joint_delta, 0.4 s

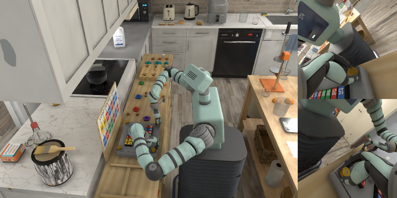R joints 80 71 -74 128 124 -59 -24, 350 -105 912, 0 0 -100, -26 97 0, 23, tips 5 22 104, 21 53 105, 7 61 105. L joints 69 56 -56 113 154 -113 -48, 356 137 913, 0 0 -100, 91 42 0, 23, tips 20 -19 105, 20 -58 106, 5 -52 105. Torso joints 207. Base. Camera 217 1114 2012, 12 -80 -58, -99 -12 -4

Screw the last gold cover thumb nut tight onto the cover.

R511462497449594415382514t505493501i499511500m499503500 L462530530526443584547513t494503500i500495500m500488500 T501
